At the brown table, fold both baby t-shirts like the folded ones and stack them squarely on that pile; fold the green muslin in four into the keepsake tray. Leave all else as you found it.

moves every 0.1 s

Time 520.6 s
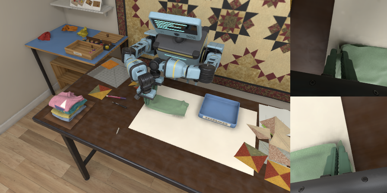C542 R503721470504599509410500544004e471669536 L515720494496598482590496456011e589664477

R501494500 L501495500500500501500
R502489499 L502489499
R503485499 L503485499501500501500
R504483500 L504483499501500502500
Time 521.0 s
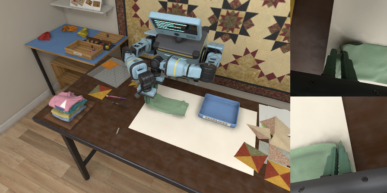C542 R504717470504599509410500544004e472666536 L515716494494598483590498456011e590662477

R504481500 L503480499501501502500
R503479500 L503479500e507487501
R503477500 L503478500501500501500
R503476501 L503476500
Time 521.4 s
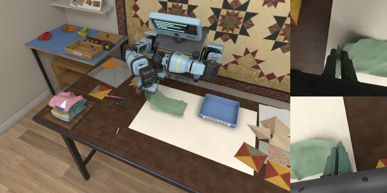C542 R505708470504599509410500544004e475662536 L517707494491598484590501456011e593658477

R503475501 L503475500
R503476502 L503476501
R503475503 L502475502
R503474503 L502474502
